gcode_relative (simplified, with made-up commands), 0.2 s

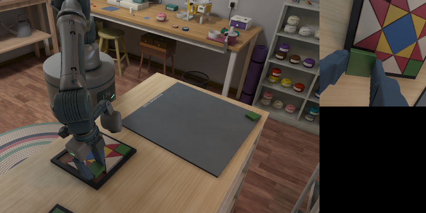R 481 -478 58, 2 25 -97, 8 97 25, 40. Base. Camera 874 -935 676, -34 75 -57, 89 45 6

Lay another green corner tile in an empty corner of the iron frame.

G91 G1 X-0.7 Y0.0 Z-9.9 A0.0 B0.0 C0.0 S36.7
